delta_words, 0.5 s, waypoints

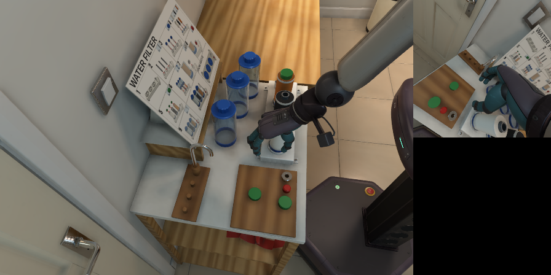R 110 665 412, 0 100 0, -100 0 3, 53, tips 15 13 124, 24 81 125, 6 81 125, -10 40 66, -21 39 60. Base. Camera 868, -8 82 57, 100 9 0

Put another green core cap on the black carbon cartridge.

R left 39 down 107 near 49 ccw 5 open 1t500500500i500500500m500500500r500500499l500500500 B500500500
